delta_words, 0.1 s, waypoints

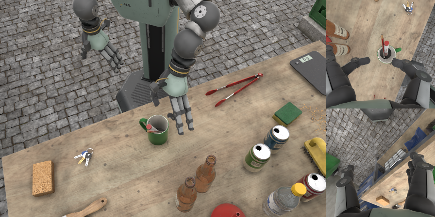R -238 725 702, 0 100 0, 94 0 -35, 126, tips 0 -75 145, 23 74 147, 0 74 147, -23 74 147. L -1 681 442, -29 90 -32, -64 7 77, 46, tips 0 34 130, 23 -102 129, 0 -30 131, -23 -102 130. Camera 880, 0 83 55, 100 0 0

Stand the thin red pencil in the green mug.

R right 0 L right 7 up 44 away 7 tipleft 1 close 1t500499499i500500500m500499500r500500500
